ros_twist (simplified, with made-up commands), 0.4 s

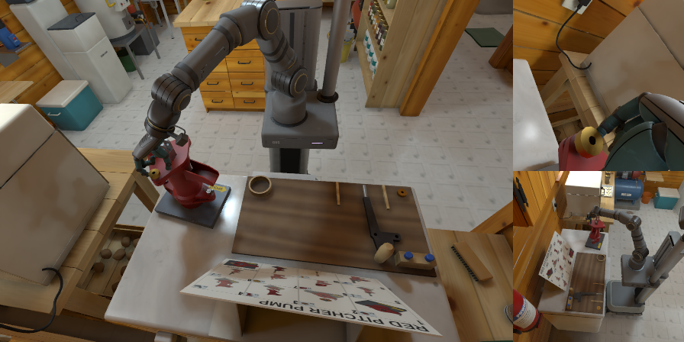R 492 -325 256, 1 0 -100, 44 -90 0, 25, tips 13 14 104, 13 67 105, 5 36 62. Base. Camera 853 20 722, -62 -14 -78, -12 99 -9

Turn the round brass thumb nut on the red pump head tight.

twist: {linear: {x: -0.008, y: 0.058, z: 0.000}, angular: {x: 0.00, y: 0.00, z: 0.00}}
gripper: {position: 0.023}
thumb: {thumb_x: 0.000, thumb_y: 0.000, thumb_z: 0.000}
index: {index_x: -0.003, index_y: -0.001, index_z: 0.000}
middle: {middle_x: 0.000, middle_y: 0.000, middle_z: 0.000}
cmd_vel: {linear: {x: 0.000, y: 0.000}, angular: {z: 0.000}}
